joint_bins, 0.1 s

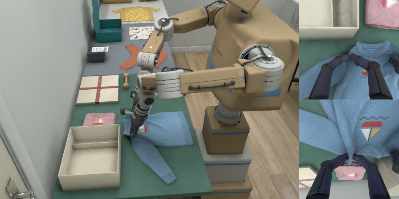R joints 83 -7 -113 63 -58 -14 74, 472 -30 848, 31 6 -95, 3 100 7, 1, tips 0 -7 146, 0 11 146. L joints 87 5 -119 79 -54 -16 -100, 470 104 846, 32 -4 -95, 8 -99 7, 0, tips 0 10 144, 0 -6 144. Torso joints 556. Base. Camera 393 966 1694, -1 -80 -60, -100 2 -1

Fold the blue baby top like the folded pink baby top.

132 135 132 143 126 123 133 0 128 128 128 128 128 128 132 133 130 140 129 124 128 0 128 128 128 128 128 128 128 128 128 128
